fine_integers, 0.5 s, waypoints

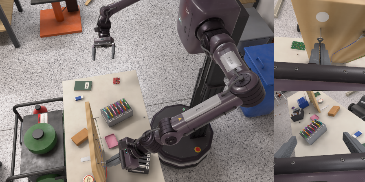R 531 -163 245, 18 88 -43, 92 -31 -25, 110. L 569 549 400, 78 -1 -63, 0 -100 1, 2. Base. Camera 531 952 1398, -10 -58 -80, -98 18 -1
53082,-16310,24482,-18356,-11154,-9188,11000,56863,54864,40021,28303,0,13472,201,0,0,0

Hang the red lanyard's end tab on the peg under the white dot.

53047,-16319,24494,-18339,-11142,-9200,11000,58400,54903,39959,28296,-4,13495,0,2,4,1
